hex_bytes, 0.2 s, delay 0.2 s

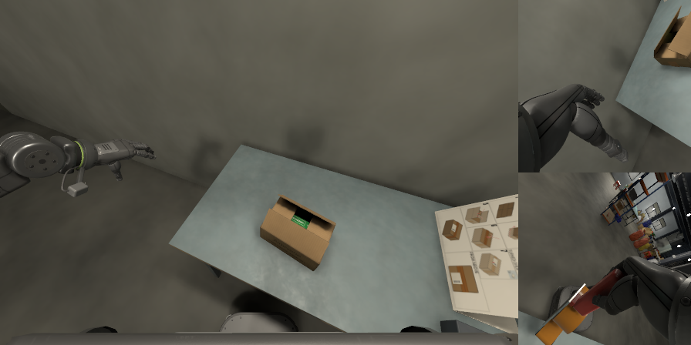R 508 520 -134, -18 98 11, -53 0 -85, 15, tips 15 25 104, 16 54 105, 1 52 105, -9 36 47, -18 35 43. L -341 395 354, -9 95 30, -71 15 -69, 81, tips 13 11 103, 18 -89 104, 3 -90 105, -11 -90 103, -23 -88 86. Base. Head 0 50. Camera 836, 0 77 64, 100 0 0

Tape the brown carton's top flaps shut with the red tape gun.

8018127FC8067FB7FFFF28008008008008008008008008008008008008008008008048137F78007F8801000800800800800800800800800800800800800800800800770810728800800
